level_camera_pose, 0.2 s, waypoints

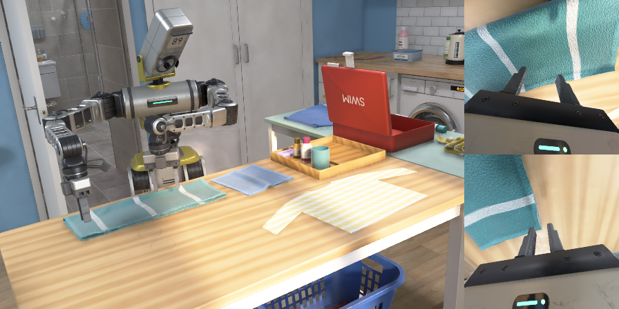R -469 578 1264, 8 99 -12, 52 -14 -84, 24. L -259 581 1465, 4 100 -1, 100 -4 4, 60. Base. Camera 650, -2 32 95, 100 7 0
R383645566508599488552486416024 L435645616504600499600496504060 B500500500

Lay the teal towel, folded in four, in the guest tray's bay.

L424646614502600500595498531063
